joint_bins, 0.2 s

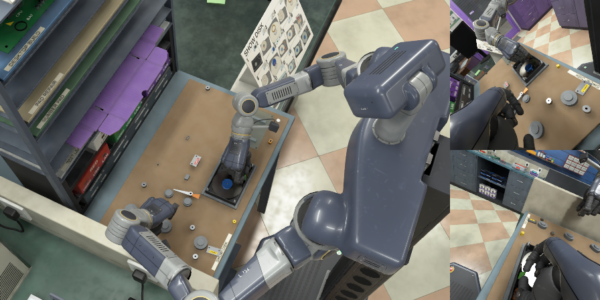R joints 48 46 -97 91 89 -65 -48, 338 -19 916, -29 12 -95, 4 99 11, 2, tips 18 34 106, 19 57 108, 7 45 64, -10 41 58, -22 41 52. L joints 56 78 -99 72 119 -76 -91, 469 247 984, 0 0 -100, 18 98 0, 21, tips 17 -21 107, 17 -72 108, 6 -44 74, -10 -41 66, -22 -39 59. Torso joints 693. Base. Camera 129 654 2359, 18 -45 -88, -91 -42 3

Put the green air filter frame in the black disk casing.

124 128 130 122 131 125 125 0 128 128 128 128 128 128 128 128 128 128 128 128 128 128 128 128 128 128 128 128 128 128 57 128 128 128 128 128 128 128 128 128 128 128 128 128 128 128 128 128 128 128
